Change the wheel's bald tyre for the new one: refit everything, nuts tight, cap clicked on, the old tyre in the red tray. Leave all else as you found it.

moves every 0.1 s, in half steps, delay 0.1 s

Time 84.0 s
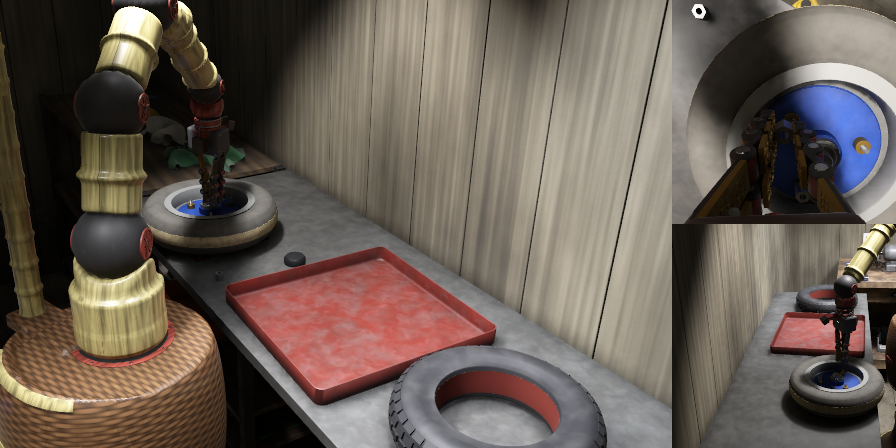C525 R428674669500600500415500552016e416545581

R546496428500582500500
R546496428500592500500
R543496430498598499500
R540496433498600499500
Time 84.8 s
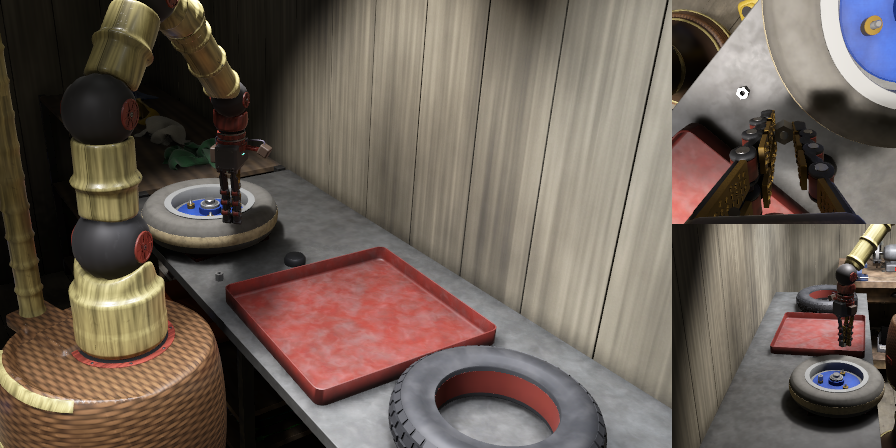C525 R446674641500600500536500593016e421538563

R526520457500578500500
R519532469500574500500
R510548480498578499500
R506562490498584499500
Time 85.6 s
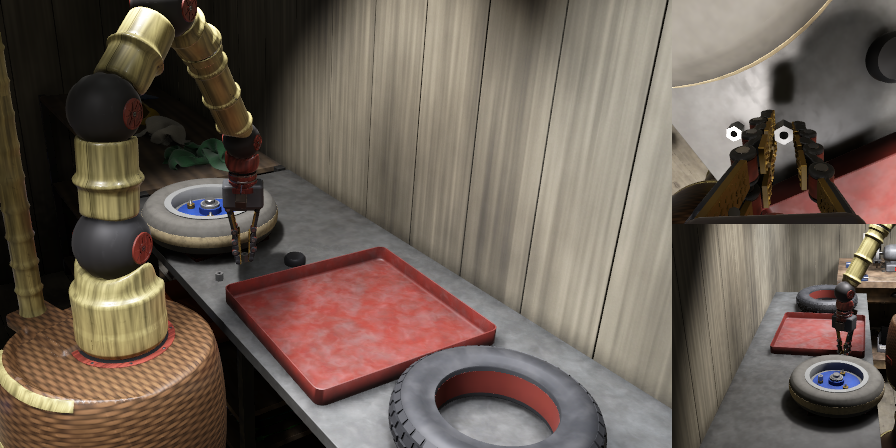C525 R450699633500600499600500496016e427547573

R498542496501532498500
R499526497
R499510497
R501504498502500501500
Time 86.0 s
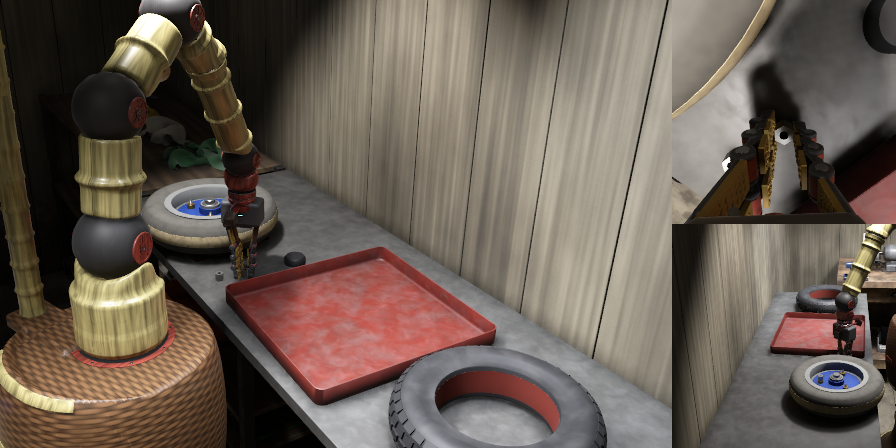C525 R450705633501600500598499482016e429550577

hold
hold
R501498498500500500500
hold
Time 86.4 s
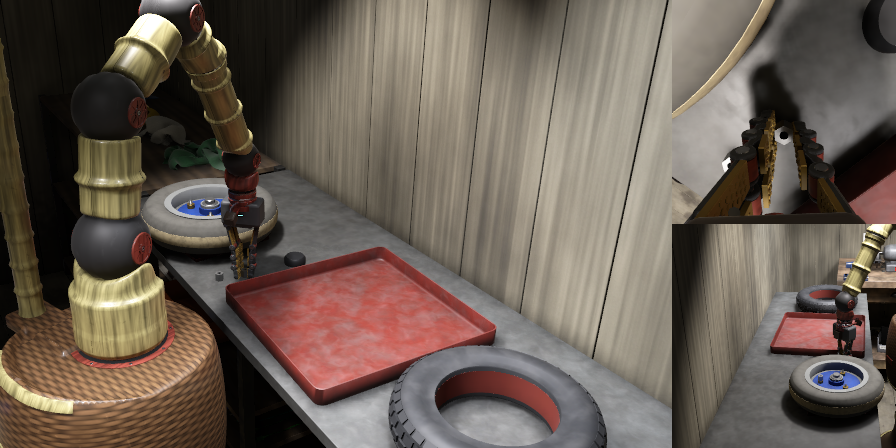C525 R450705633500600500598500481016e429550577

hold
hold
R499496497500500500500
hold
hold
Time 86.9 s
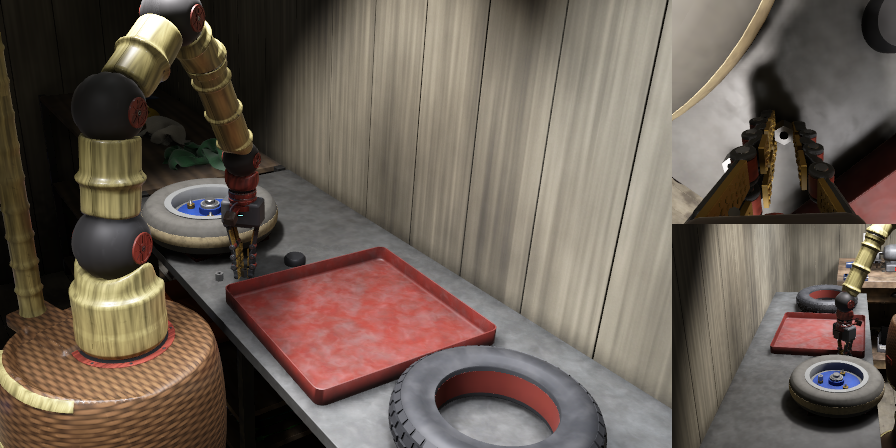C525 R450705633500600499598500481016e429550577

hold
R501496498500500500511
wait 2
R500496496
hold
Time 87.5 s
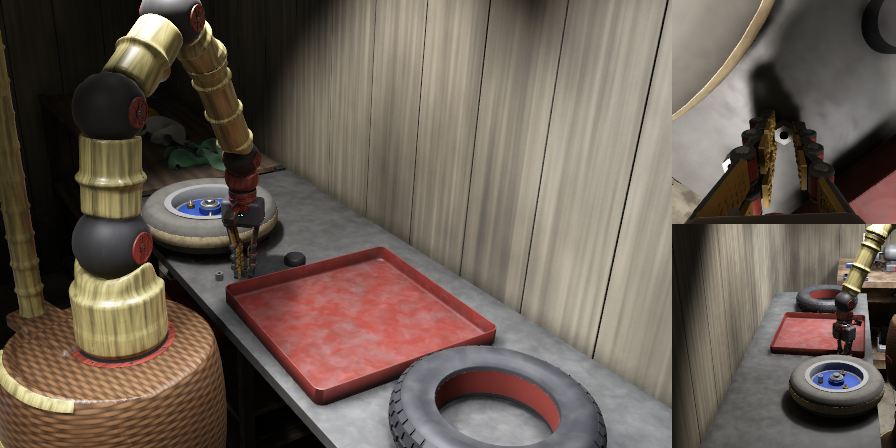C525 R450705633500600499598500481019e429550577

hold
hold
hold
R499484497502498501500
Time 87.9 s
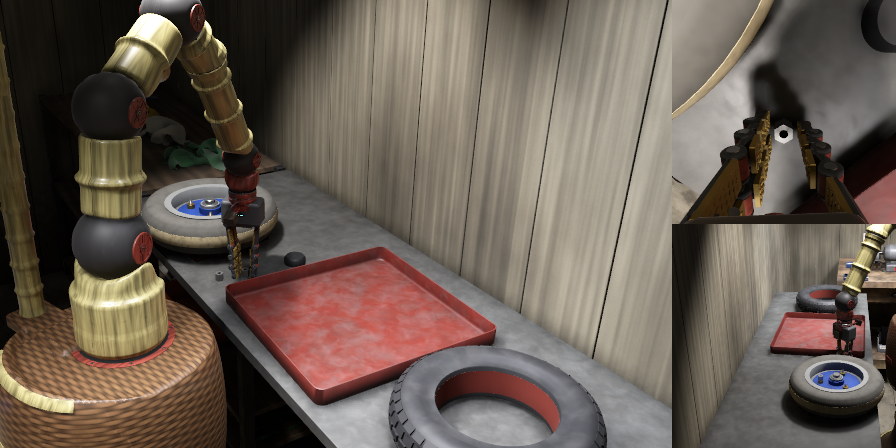C525 R450705633500600499598500481027e429550577

R499466497502500501500
R499436497500512500500
R500416496500526500500
R501408498500542500500
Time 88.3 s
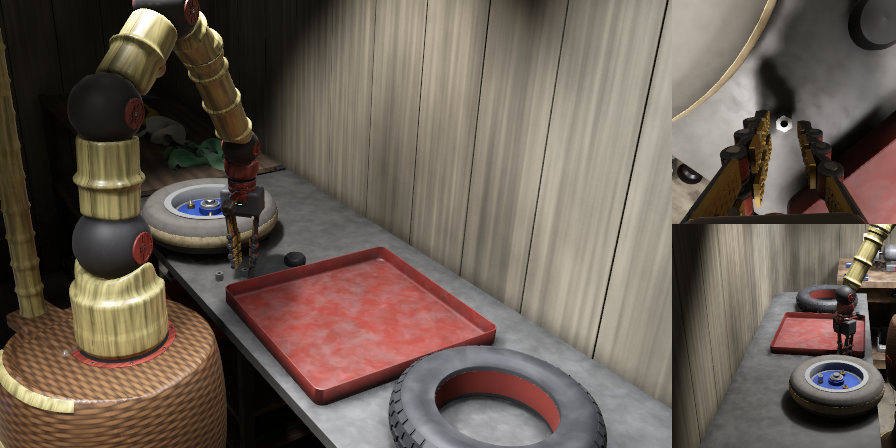C525 R450694633500600500596500473027e426544569

R499416502500554500500
R495432511499558502500
R494446522497558501500
R490458536498558499500
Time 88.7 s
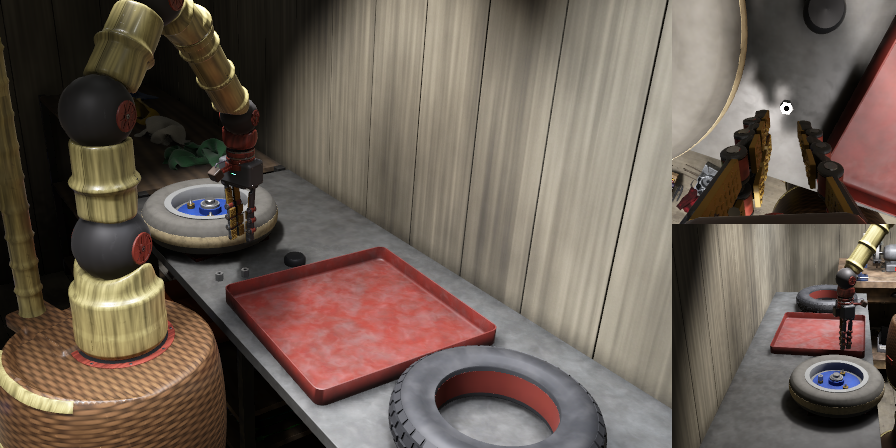C525 R449679636500600500577500436027e423539563

R486470546500560500500
R485482556502570501500
R481492566502580501500
R479496574500590500500
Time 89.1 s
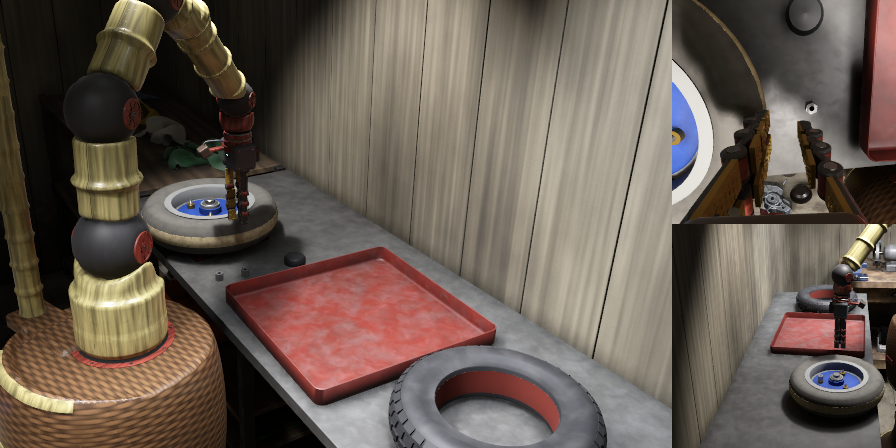C525 R446675649500600500535500406027e422541569

R476496579500598500500
R476496582502600501500
R476496582503600499500
R476496582503600499500
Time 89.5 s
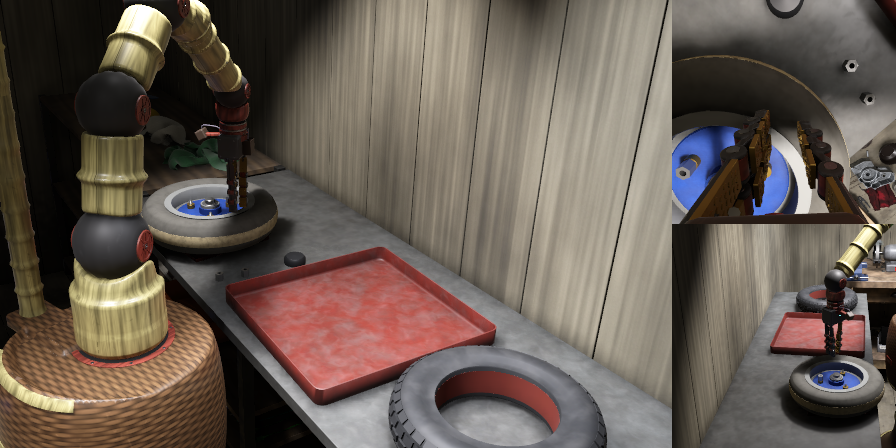C525 R441675667501600499463499407027e422546582

R474496585503600499500
R473496591502598501500
R473498594502592501500
R478498583503574499500
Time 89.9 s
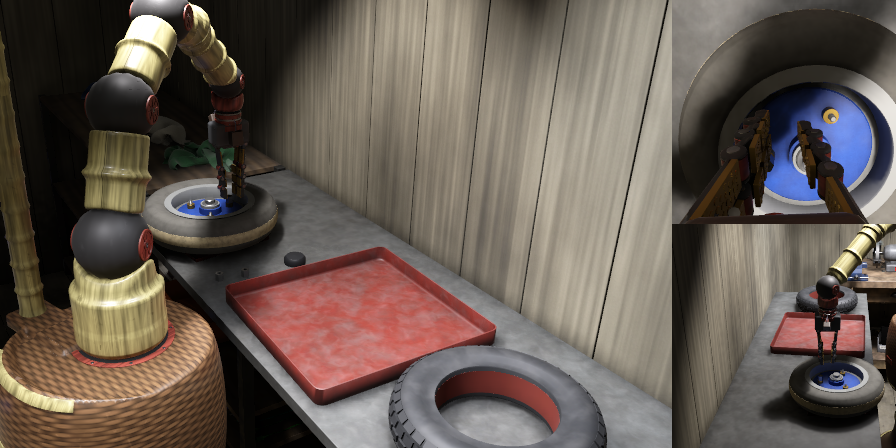C525 R435675687500600498411499455027e420555596

R482500564503554499500
R488510535504532500500
R494518513504514500500
R498514499502504501500
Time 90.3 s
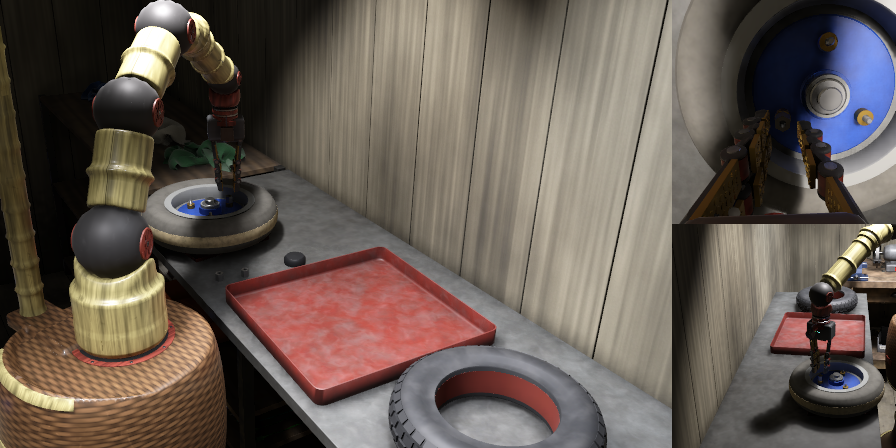C525 R432678697500600499402500481027e420561603

hold
R501496498
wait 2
R503506495
R505516491
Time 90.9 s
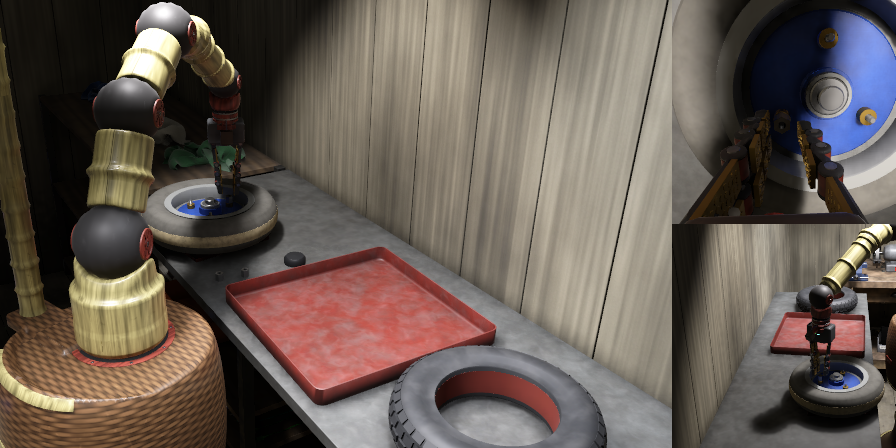C525 R432679697500600500402500481027e420562603

R505520491
R503518495
R500510496
hold
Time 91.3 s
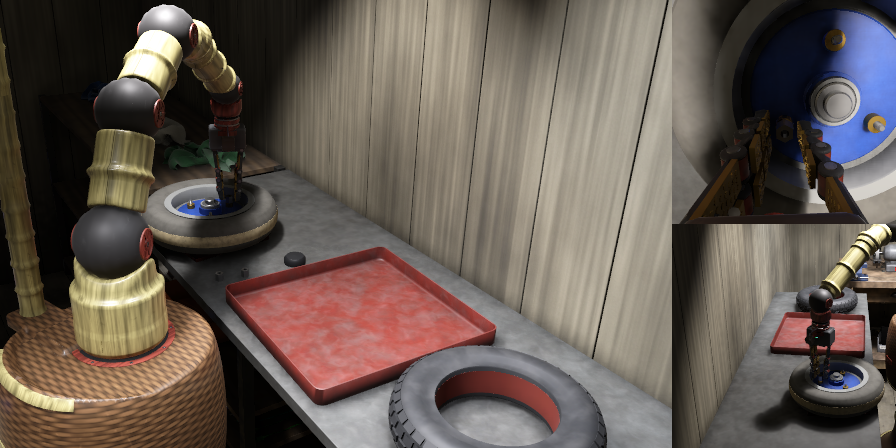C525 R433684697500600500402500481027e420563604

hold
R500496496500500500473
hold
hold
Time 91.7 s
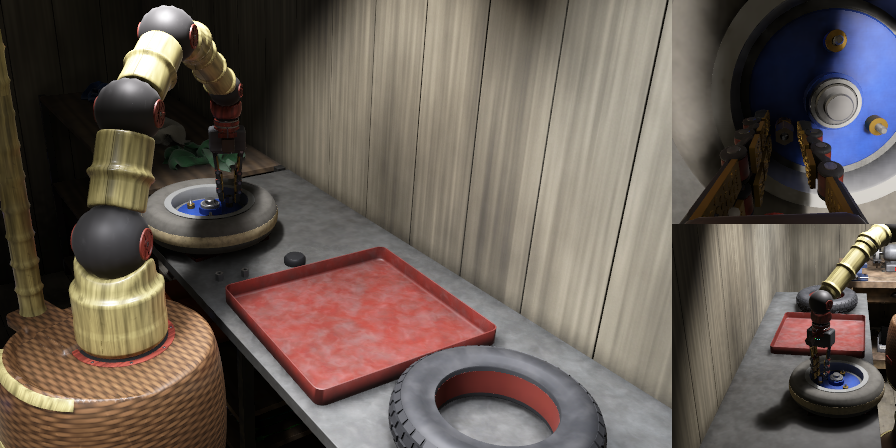C525 R433684696500600500402500481027e420563604

hold
hold
hold
hold
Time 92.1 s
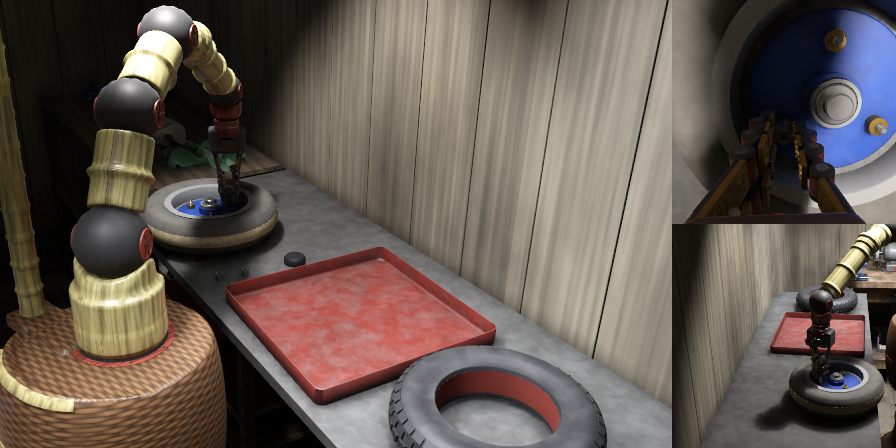C525 R433684696500600499402500481017e420563604

hold
hold
hold
R502496497501452498500
R504496498501404498500
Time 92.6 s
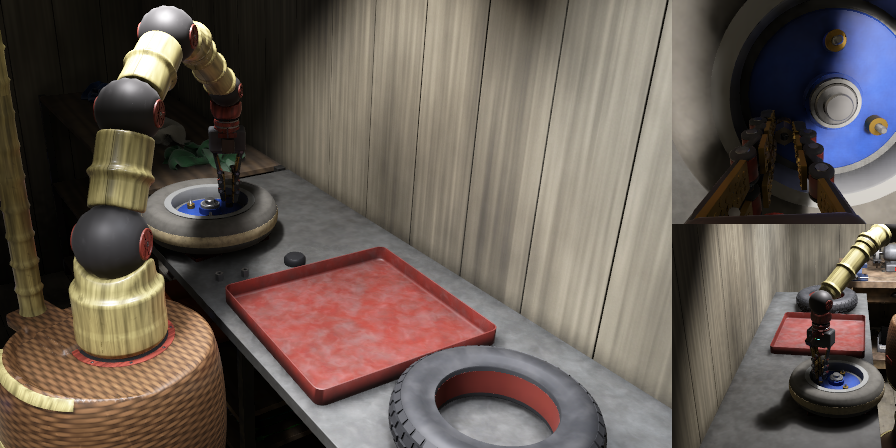C525 R433684696500600500403500478016e420563604

R504496498500384500500
R503496499500384500500
R503496499500384500500
R503496499500384500500
